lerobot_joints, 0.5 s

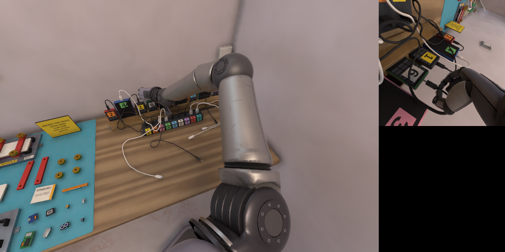R joints 124 43 17 88 -23 24 -98, 663 -330 1009, 69 -56 -46, 63 78 0, 0, tips 15 31 91, 16 44 92, 5 37 62, -8 33 55. Torso joints 819. Base. Head -45 51. Camera 105 -56 1486, 45 -44 -78, -70 -71 0
{"j1.pos": 123.9, "j2.pos": 43.5, "j3.pos": 16.8, "j4.pos": 88.3, "j5.pos": -22.8, "j6.pos": 23.9, "j7.pos": -97.8, "grip.pos": 0, "thumb_x.pos": 14.6, "thumb_y.pos": 30.6, "thumb_z.pos": 90.6, "index_x.pos": 16.4, "index_y.pos": 43.6, "index_z.pos": 91.8, "middle_x.pos": 5.4, "middle_y.pos": 36.7, "middle_z.pos": 62.1, "ring_x.pos": -8.2, "ring_y.pos": 33.5, "ring_z.pos": 54.9, "t1.pos": 819.4, "forward.pos": 0.0, "left.pos": 0.0, "turn_left.pos": 0.0, "pan.pos": -44.7, "tilt.pos": 51.1}

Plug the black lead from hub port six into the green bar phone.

{"j1.pos": 122.8, "j2.pos": 43.8, "j3.pos": 17.1, "j4.pos": 88.3, "j5.pos": -23.5, "j6.pos": 24.6, "j7.pos": -97.5, "grip.pos": 0, "thumb_x.pos": 16.5, "thumb_y.pos": 46.0, "thumb_z.pos": 81.9, "index_x.pos": 19.2, "index_y.pos": 30.1, "index_z.pos": 82.1, "middle_x.pos": 5.5, "middle_y.pos": 36.8, "middle_z.pos": 56.4, "ring_x.pos": -8.2, "ring_y.pos": 33.5, "ring_z.pos": 50.4, "t1.pos": 819.3, "forward.pos": 0.0, "left.pos": 0.0, "turn_left.pos": 0.0, "pan.pos": -44.6, "tilt.pos": 51.1}
